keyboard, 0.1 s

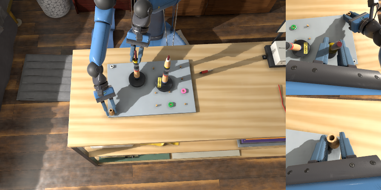R -161 1256 414, 29 64 -71, -93 0 -38, 30. L -37 1054 593, -15 79 -60, -97 0 25, 24. Base. Camera 1290, 0 93 37, 100 0 0

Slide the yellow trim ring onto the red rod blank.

R> x30 L> z16
